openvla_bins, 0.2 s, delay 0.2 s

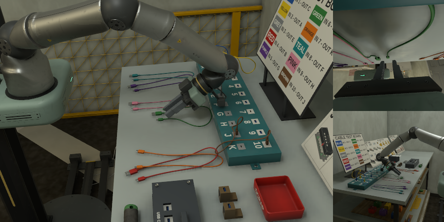R 7 -1 1124, -76 58 28, 11 55 -83, 22. Camera 656, -5 -83 -55

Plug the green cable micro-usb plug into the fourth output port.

127 132 130 128 127 128 51
